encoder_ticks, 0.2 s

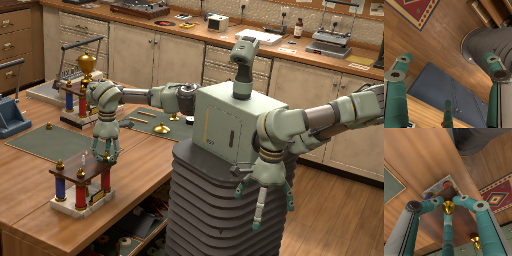R joints 71 61 -54 132 -140 142 148, 358 -295 166, 0 0 -100, 71 70 0, 21, tips 0 -18 146, 17 10 146, -16 9 147. L joints -2 130 12 122 -78 90 -84, 327 364 302, 0 0 -100, 0 -100 0, 142, tips 0 82 147, 71 -41 147, -71 -41 147. Torso joints 306. Base. Camera 1268 1001 1019, -65 -64 -41, -73 68 9
2859,2747,1432,3545,460,3668,3730,21,0,-18,146,17,10,146,-16,9,147,2020,3529,2185,3439,1162,3075,1091,142,0,82,147,71,-41,147,-71,-41,147,306,0,0,2048

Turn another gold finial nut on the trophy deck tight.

2912,2758,1374,3540,509,3618,3477,23,0,-19,146,18,11,146,-17,10,147,2020,3529,2185,3439,1162,3075,1091,142,0,82,147,71,-41,147,-71,-41,147,306,0,0,2048
